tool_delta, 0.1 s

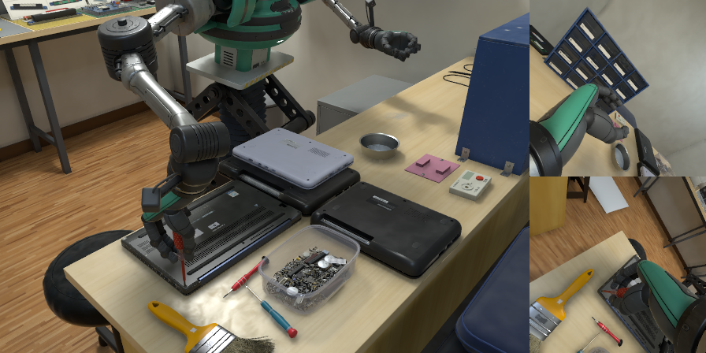R -146 498 597, 23 97 -3, -87 21 44, 10, tips 15 32 124, 24 58 125, 6 56 124, -10 44 56, -22 42 50. L 365 377 1314, -19 2 -98, -98 3 20, 42, tips 15 -18 124, 23 -75 126, 6 -75 125, -10 -40 66, -21 -39 60. Base. Camera 584, -1 51 86, 100 2 0

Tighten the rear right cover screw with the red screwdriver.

R500500503501503516491t501517494i498491497m500495497r500500500l500500500 L500500501500500500501t500500500i500500500m500500500r500500500l500500500 B500500500
